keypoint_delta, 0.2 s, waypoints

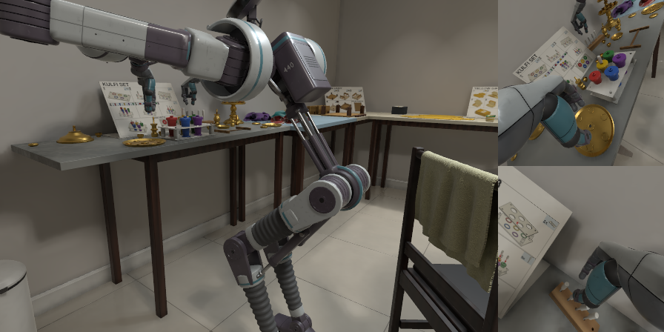R -361 71 1923, 0 100 0, -83 1 56, 14, tips 21 34 153, 23 82 154, 9 55 93. L -408 71 1291, 0 100 0, 27 0 -96, 57, tips 21 -19 153, 34 -97 154, 9 -97 155. Base. Camera 1047, 0 24 97, 100 0 0

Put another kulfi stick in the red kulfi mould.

R498505498495499502503499497t500500500i500500500m500500499 L500500500t500500500i500499500 B500500500
